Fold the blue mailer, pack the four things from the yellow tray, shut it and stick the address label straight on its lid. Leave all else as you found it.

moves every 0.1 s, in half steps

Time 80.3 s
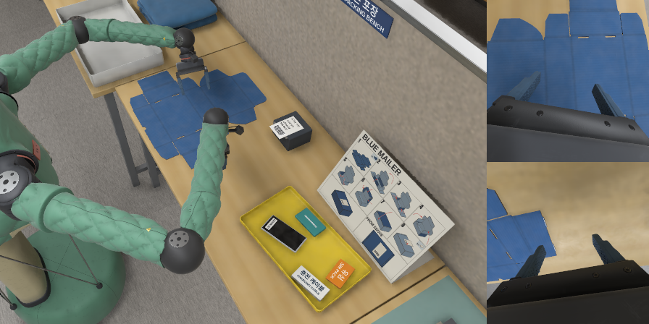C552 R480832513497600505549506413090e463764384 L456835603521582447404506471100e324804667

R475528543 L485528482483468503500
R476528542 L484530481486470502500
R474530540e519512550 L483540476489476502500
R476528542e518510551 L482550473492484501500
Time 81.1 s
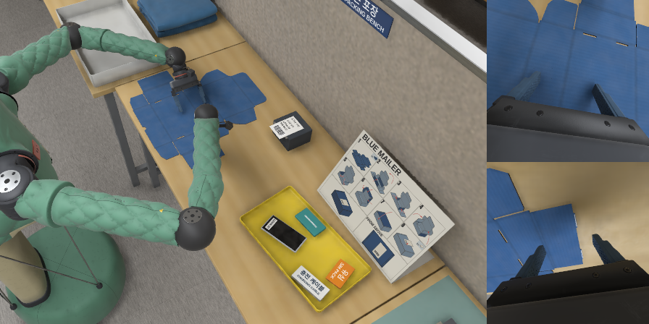C552 R470846531497600505549506413090e469768402 L452851597532576444413500451100e314813668

R486514524 L498516499
hold
L498516499
hold
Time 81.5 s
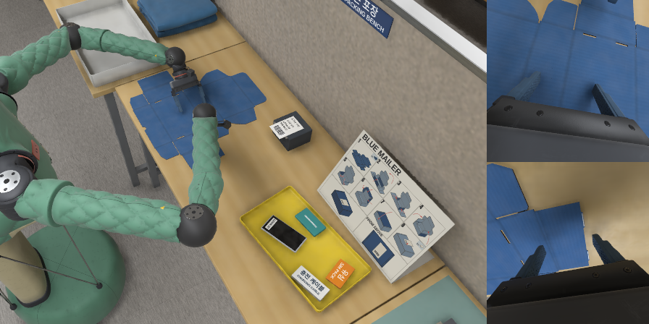C552 R469847533497600505549506413090e470769406 L452851597532576443413500451100e314814668

hold
hold
R498496499
R497494498
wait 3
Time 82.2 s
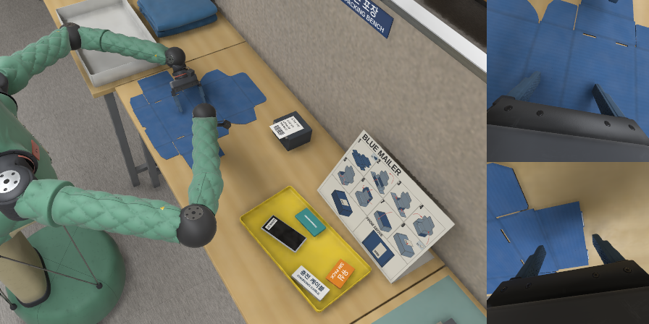C552 R469847533497600506549506413090e470769405 L452851597532576443413500451100e314814668

R476498464 L498520499
R457502433 L497522498
R467514450 L492522484
R486526485e500512500 L483522471
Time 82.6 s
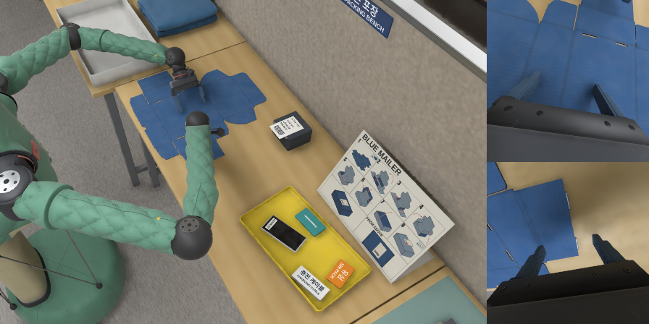C552 R463848524497600506549507413090e468770397 L451851596532576443413500450100e314814668

R495522504e505506511 L478522462
R498512503 L474522457
R496504502 L473524454
R493502507 L476522454
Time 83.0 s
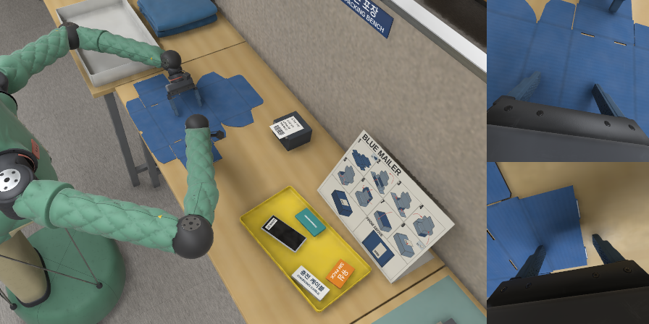C552 R462852524497600505549506413090e468771398 L447851590532576443413500450100e312814668

R490500515 L484522467
R487498518502500501500
R491498513
L498522489
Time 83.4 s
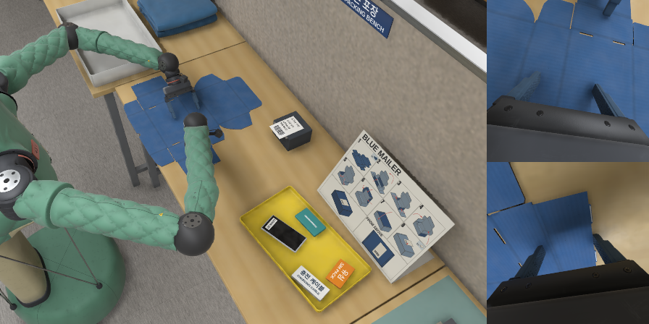C552 R461852526497600505549506413092e469771400 L445851587532576444413500450100e312814668

hold
hold
R502486511509498504500
R507474517514496508500
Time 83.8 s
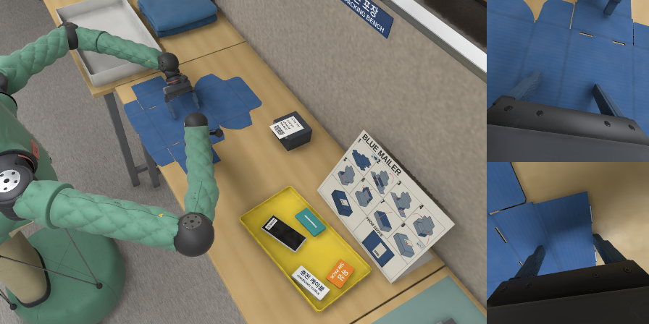C552 R461852526496600506549507413092e469771400 L445851587532576444413500450100e312814668

R507464517516496509500
R493508495495502497500 L500498500500500500500
hold
hold
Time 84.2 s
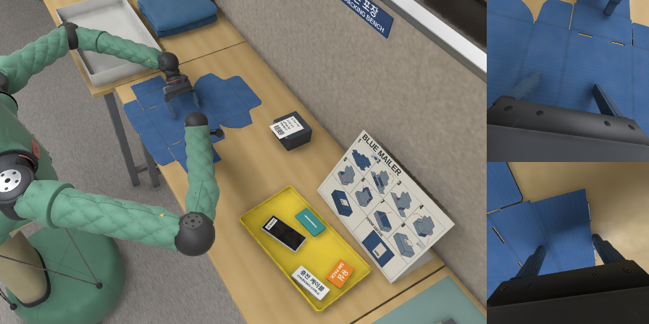C552 R462852527496600505549506413090e469772400 L446851588532576444413500450100e311814668

hold
hold
R504494488502498501466 L498494496
R508492481 L498490499
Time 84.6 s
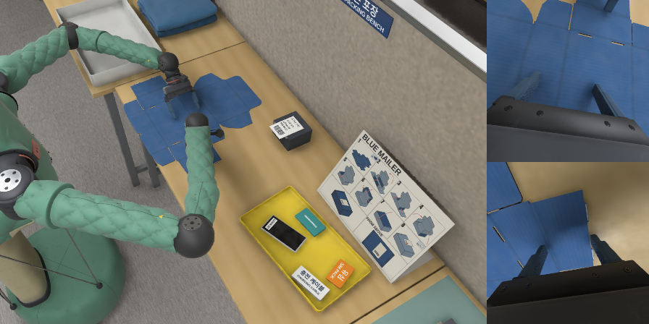C552 R462851525496600506550507413073e469771399 L445850587532576444413500450100e312813668

R508478486 L498488499
R502466494 L498488499
R498472499
hold
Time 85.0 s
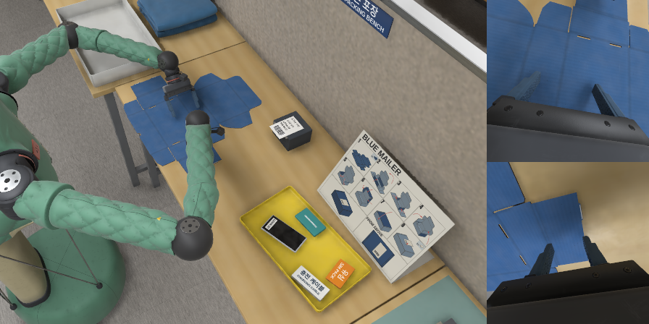C552 R463846524496600506550508414056e468770396 L445849588532576444413500450100e312813668

hold
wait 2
L498496499
R497500498 L497494498
hold
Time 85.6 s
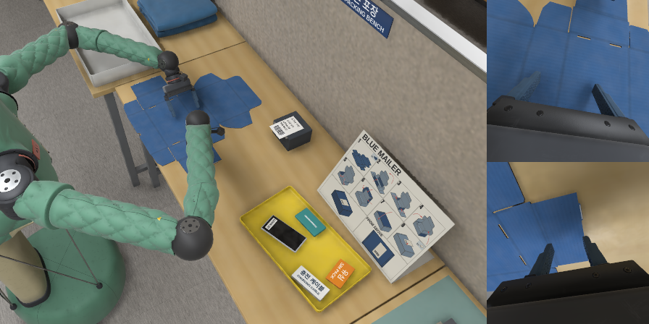C552 R463847524496600506550508414056e468770396 L445849587532576444413500450100e312813668

hold
hold
R505498503501500498534 L498508499
R509498509500498497500e506498519 L498516499
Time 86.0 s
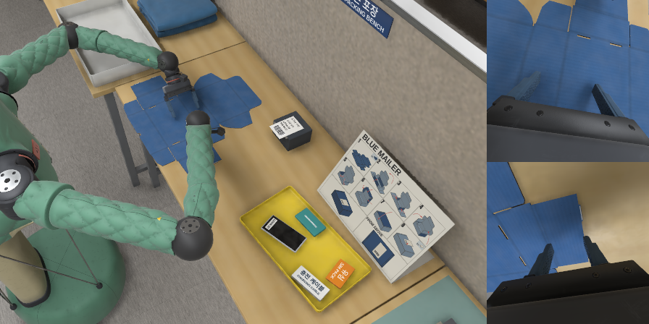C552 R464847525496600506550507414069e468770396 L445850587532576444413500450100e312813668

R511500512e508498527 L498520499
R511502512500498500500 L498518499
R505516506500498500500 L497518500
R500528503
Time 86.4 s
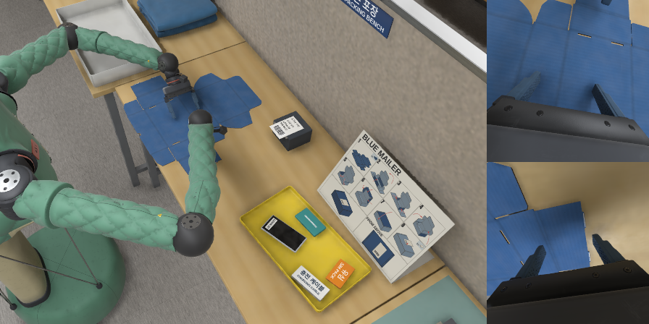C552 R465849526497600506551507414090e469770399 L445851587533576443413500450100e311814668

R499528502
R499516502
R497506505
R493504510
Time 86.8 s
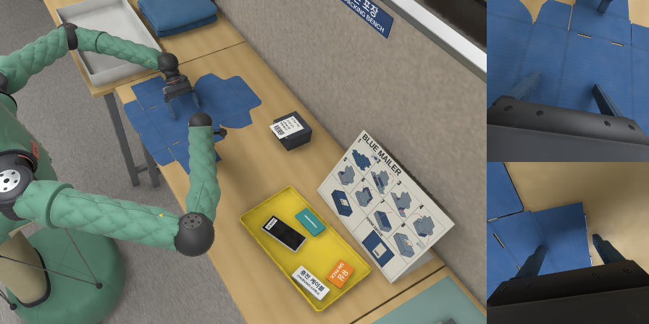C552 R465852527497600505551506414091e469772400 L445851587533575443413500450100e311814668

R489502516
R485502521
R489502516
hold
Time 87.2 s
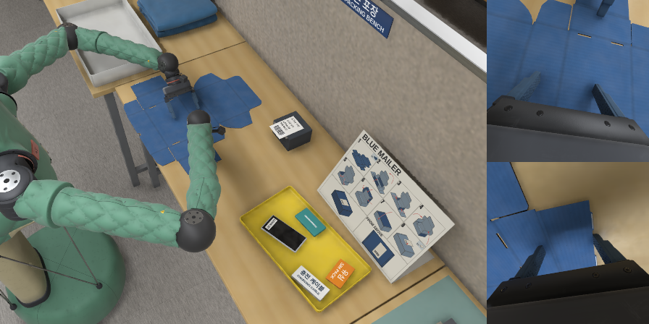C552 R464853529498600504551504414092e470772403 L445851587533575443413500450100e311814668

hold
R493490507511500505500
R493478507516500509500
R494464508518500510500
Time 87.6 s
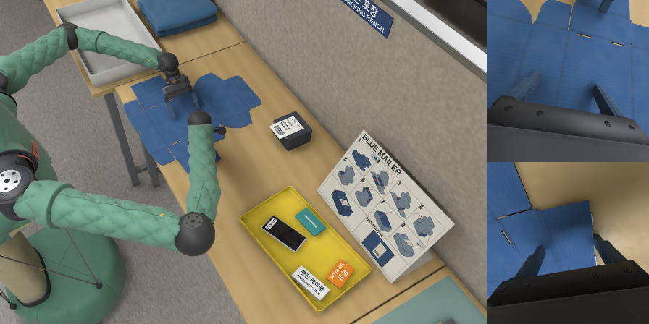C552 R464850529494599509551511414092e469772401 L445851588532576443413500450100e311814668

R493458510516498509500e495496479
R490452515516498509500
R485448521514500508500
R480450528513500506500
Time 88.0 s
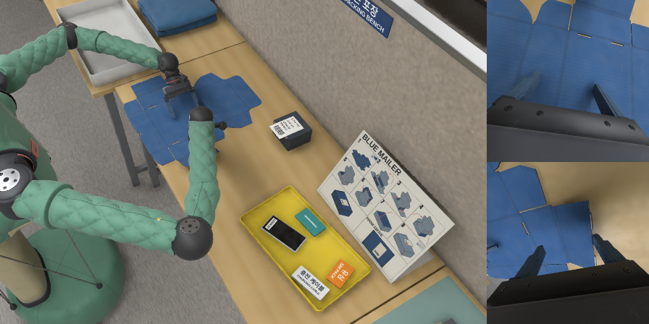C552 R463840532489598517550520416091e468770397 L445851588533576443413500450100e311813668

R477452536
R474462540
R473470542
R476480534e509496533
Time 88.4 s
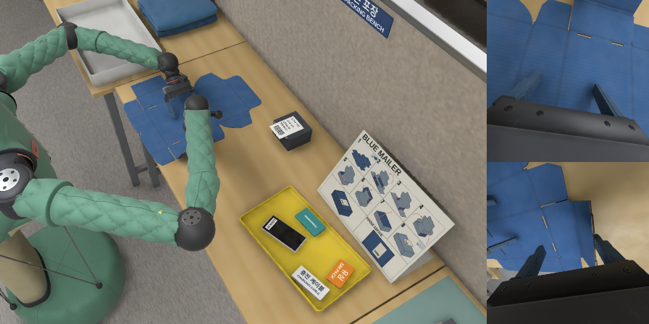C552 R458834539488597520550523416090e470768402 L445851588533576443413500450100e311813668

R485488521e506498523
R501498496498500499500e501498506
R516504470495500497500e496496488
R522504459492500494500
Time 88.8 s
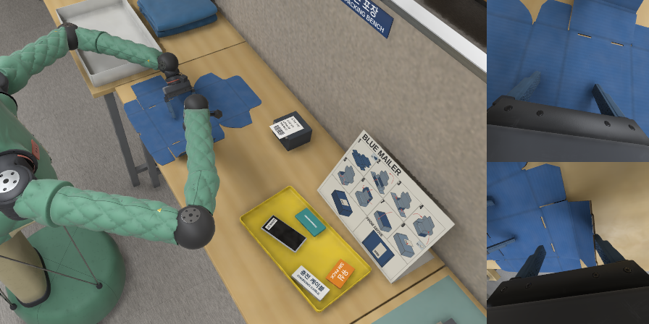C552 R459834537490598517550520416090e469766403 L445851588533575443413500450100e311814668

R525502468489500492466
R547506506487500494500
R568512545491500496500
R575520567493500495500
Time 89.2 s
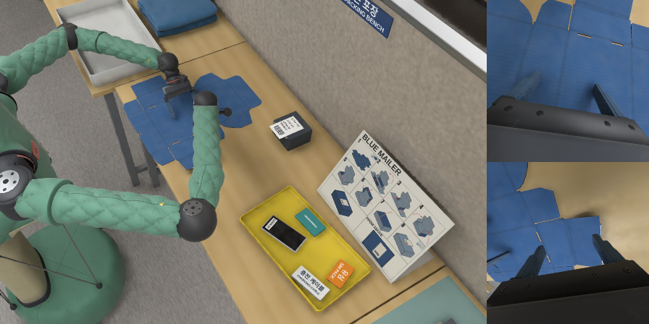C552 R471836541493599510551512415090e471766408 L445851588533575443413500450100e311814668

R568528570495500494500e516508592
R541548568496500495500
R514564564496500495500
R500562539
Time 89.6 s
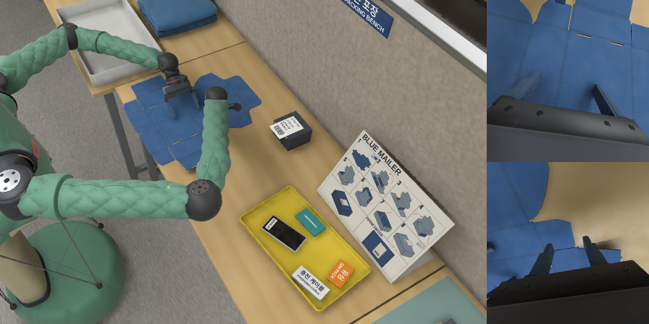C552 R478846554496600506551507415056e473769426 L445851588533575443413500450100e311814668

R497544515
R497526500
R497516498
R496506502
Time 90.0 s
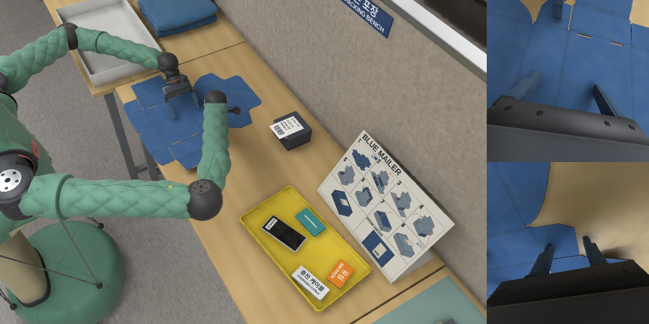C552 R478852556497600506551507414056e474772428 L445851588533575443413500450100e311814668

R493504510
R489504516
R486504520
R490504515
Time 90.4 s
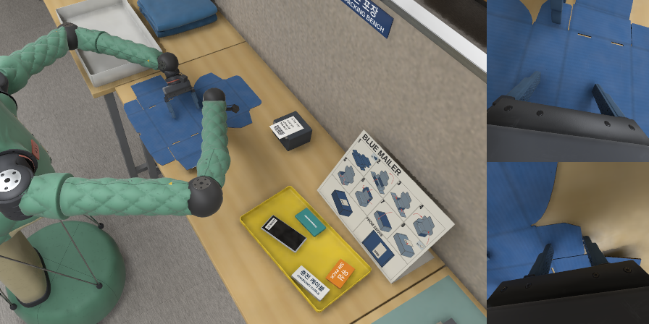C552 R476853558498600505551505414058e474772431 L445851588533576443413500450100e311814668

hold
R494502505
hold
R494500505505500503500
R494490505514500508500
R494478508524500514500
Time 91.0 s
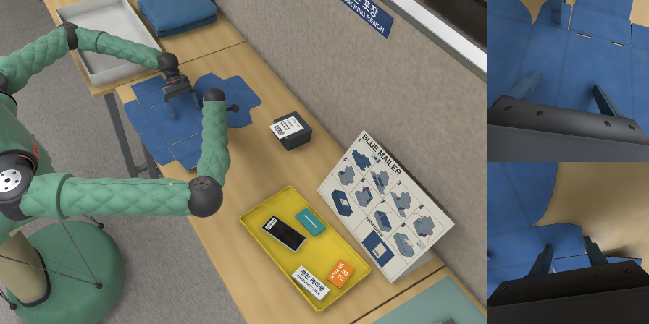C552 R476853558497600505551506414058e474773430 L445851588533576443413500450100e311814668

R493466507529500518500e497522459
R493458507529500518500
R489450512528500515500
R486450517524500514500
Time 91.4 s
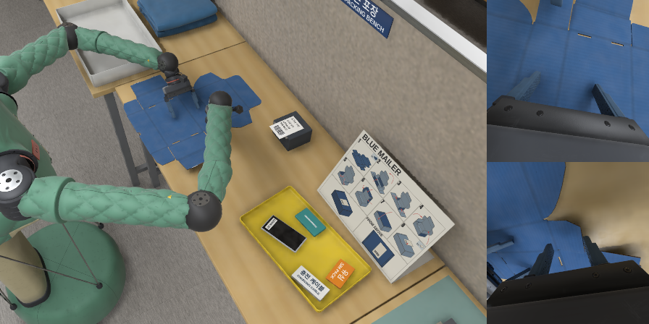C552 R476844559485595526549530418058e473776420 L445851588533576443413500450100e311814668

R480452528519500511500
R475456536514500508500
R469462547514500508500
R466472552513500509500
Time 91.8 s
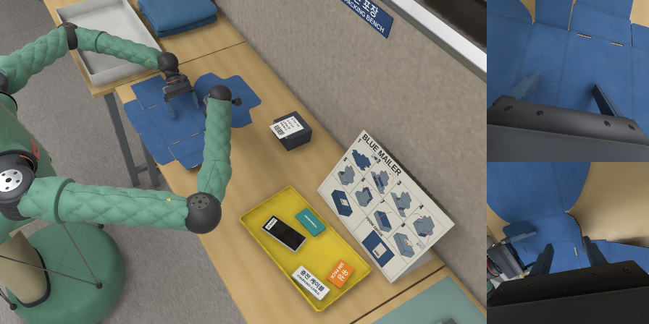C552 R472834565480591535547541422057e473776420 L445851588533576443413500450100e311814668

R463488557513500509500e504516539
R461504558511500508500
R465524554508500506500
R468542549508500503490
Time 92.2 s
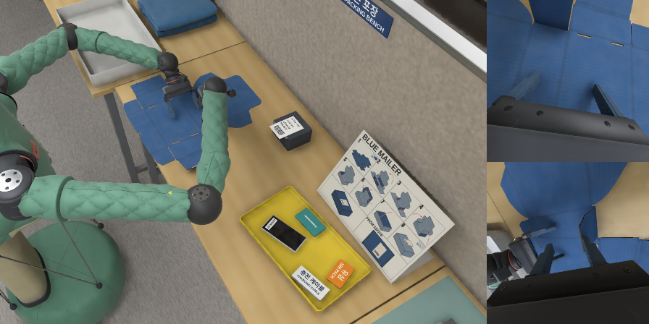C552 R466831576476588541545547424055e474778429 L445851588533576443413500450100e311814668

R476548534506500502500
R484538523
R488534514
R490528510
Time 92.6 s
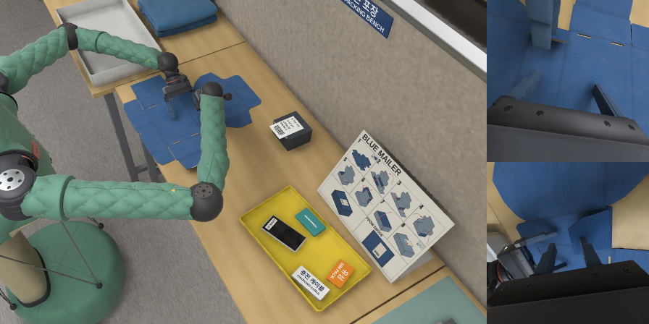C552 R461842583475587543544550426045e474784434 L445851588533575443413500450100e311814668

R494522505
R496516502
hold
hold
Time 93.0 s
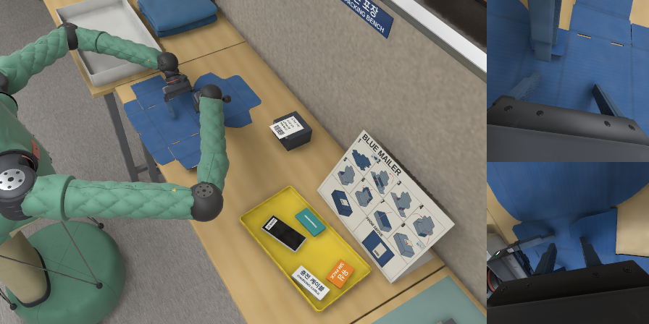C552 R460846584475587543544550426045e474786435 L445851588533575443413500450100e311814668

hold
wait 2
R501498498
hold
R501498498
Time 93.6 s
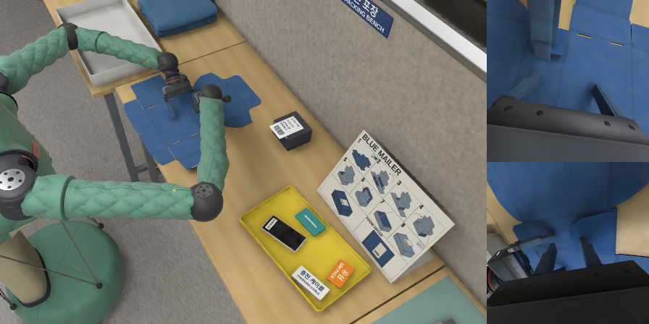C552 R461846584475587543544550426045e474786435 L445851588533575443413500450100e311814668

hold
hold
R503480492489500492500
R506464487476500486500e502440538 Le509510494
R513452475471500482500
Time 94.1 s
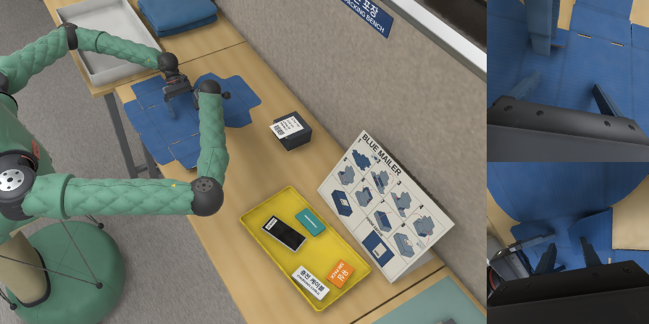C552 R462843583479591536547541422045e474779438 L445851588533576443413500450100e311814668

R522452462469500481500
R532462444467500481500
R529476437468500483511
R489490443481506489500
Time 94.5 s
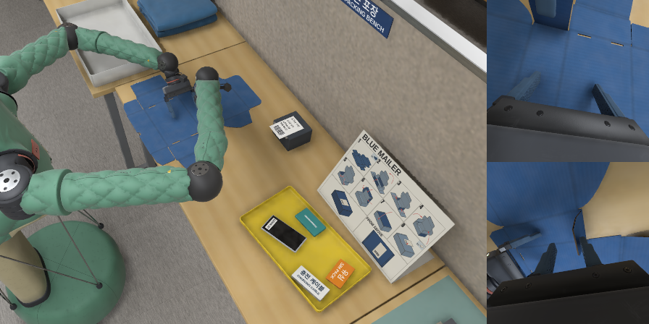C552 R467835573492599514550516415051e473765440 L445851588533575443413500450100e311814668

R448494452493512495500e499482477 L497518493
R436496462500522500500
R442494471501532498500 L496518492
R448498476501538498500
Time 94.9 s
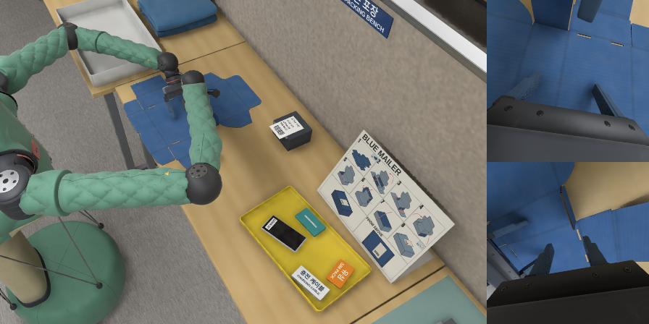C552 R457835566496599512540513409056e473761434 L445851588533576443413500450100e311814668

R449500479503538500500 L494518491
R448502480502538501500
R447502482502538501500 L492518490
R447502482503538500500e499494504
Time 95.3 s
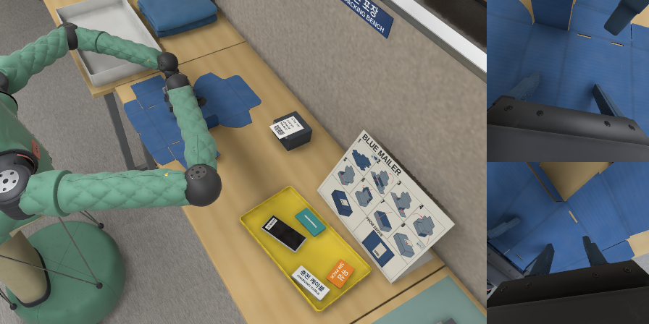C552 R445835561501599514509514401056e473760432 L445851588533575443413500450100e311814668

R448502483503538500500 L491518489
R447502485503538500500
R447504485503538500500 L492518490
R448502483503536500500 L492518490
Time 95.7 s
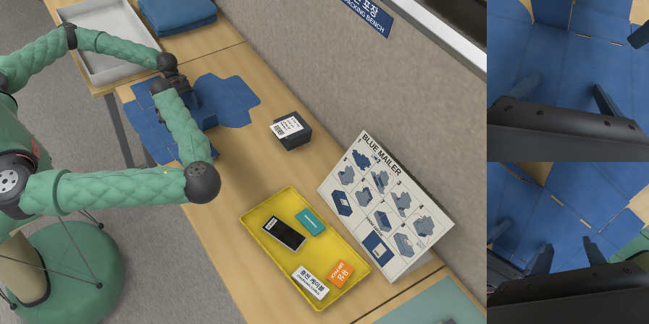C552 R434836558506599515481516403056e473758433 L444851588533575443413500450100e310814668

R448502483502536501500
R447504482502538501500 L491518489
R448504483503538500500e500502524
R445504484503538500500e499498529
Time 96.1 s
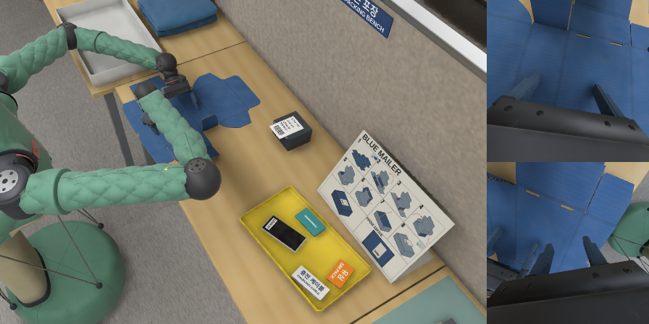C552 R424837555509598515458517411056e473758437 L444851587533575443413500450100e310814668

R447502485503538500500 L492518490
R450502484503538500500
R450502484503538500500 L494518488
R448506483503536500500 L494518488
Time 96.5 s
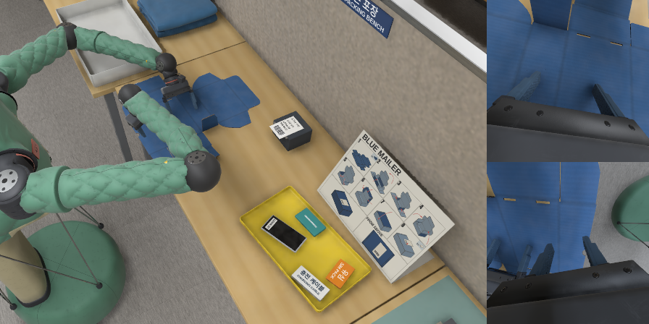C552 R412838552515598513432520429056e472757443 L443851587533575443413500450100e310814668

R450512487502536501500 L492518490
R466532500502532501500e498522545 L492518490
R482550515500528500500
R494550513500516500500
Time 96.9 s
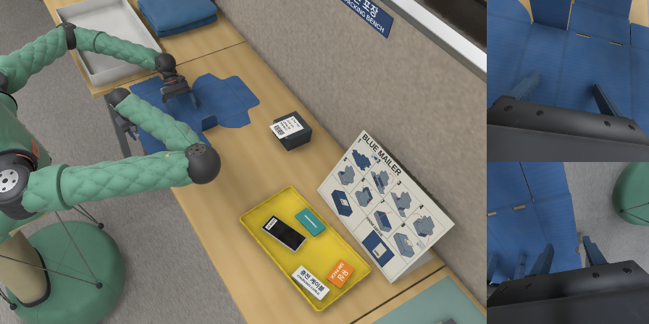C552 R404845552517598510417520448056e472761453 L443851587533575443413500450100e309814668

R499542504 L495518489
R504530498
R507520500
R511510505
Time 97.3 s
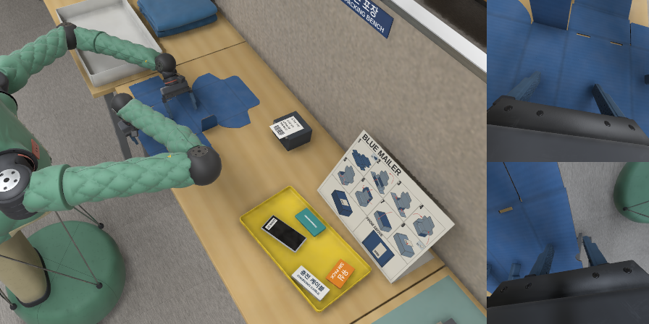C552 R405852553518598510416520450056e472767454 L443851587533576443413500450100e310814668

R514504508
R511500505
hold
R501498498501500498500
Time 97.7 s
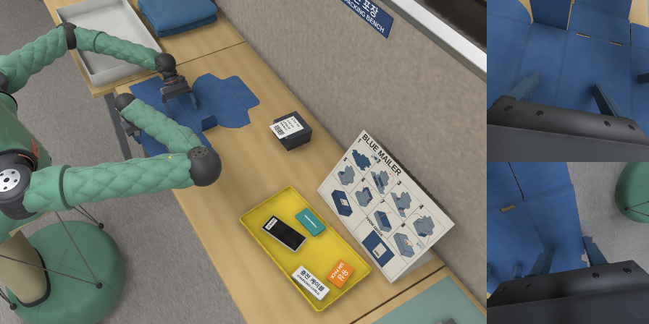C552 R407853555517598510416520450056e472767454 L443851587533576443414500450100e310814668

hold
hold
R504498501
R505498503500498500500
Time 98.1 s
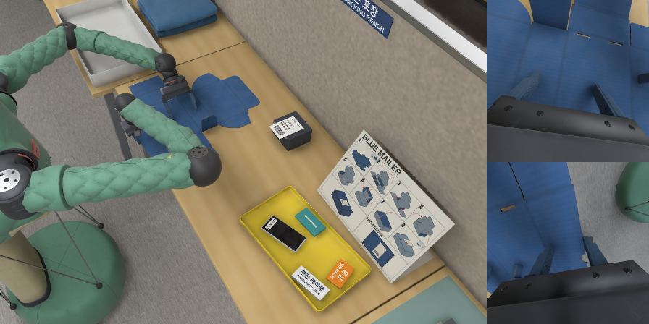C552 R407853555518598510416520449057e472767454 L443851587533576443414500450100e310814668

R505498503
hold
hold
R506484502507500490500
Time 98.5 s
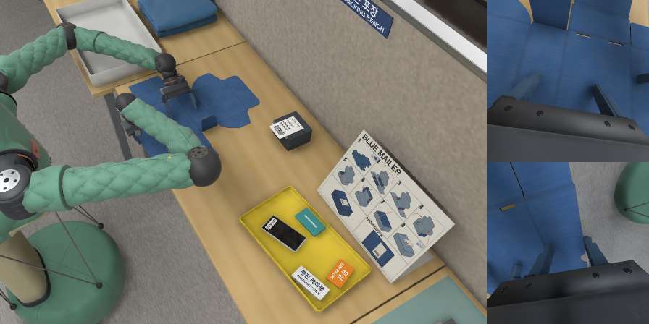C552 R407853555517598510417519448058e472767454 L443851587533576443414500450100e310814668

R506470502513500482500
R508458503515500479500e494468508
R509454504513502482500
R514450508510502485500
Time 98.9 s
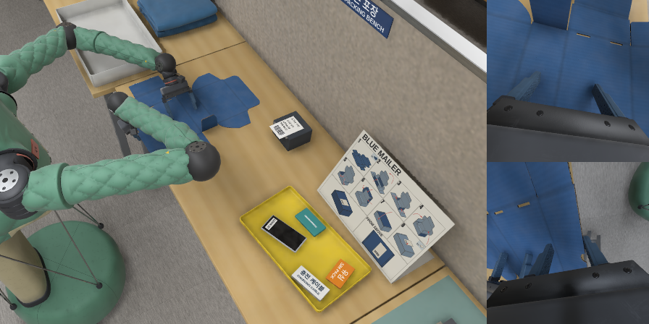C552 R408846555529594517420533451057e472761455 L443851587533576443414500450100e310814668

R519450511508500489500
R527448517507500490500
R535452520507500490500
R543456525507500490500
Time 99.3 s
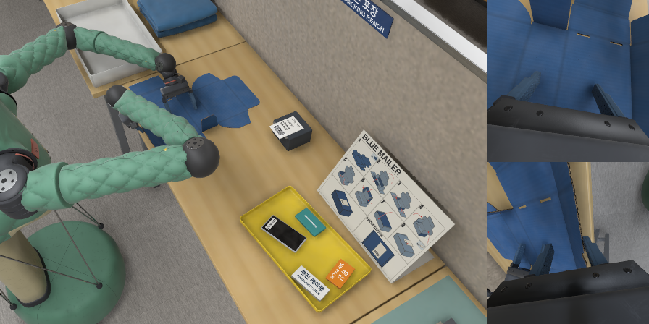C552 R413837558535591521422541452057e471755453 L443851587533576443414500450100e310814668

R550464530507500490500e496476492
R557478533507502490500e497490498
R559492534506500492500e501504496
R556510532505500493500
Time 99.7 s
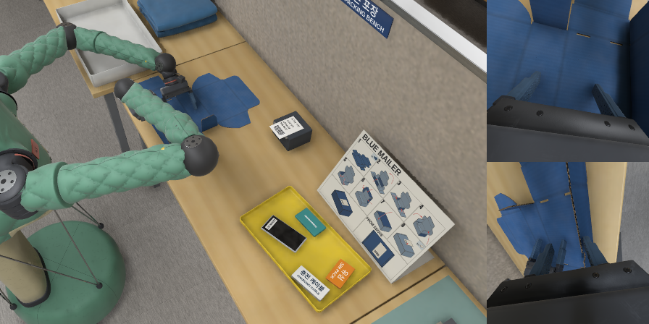C552 R424832565540588524425547454056e471752452 L443851587533576443414500450100e310814668

R551526528505500493489
R539538520
R527546514
R518542510
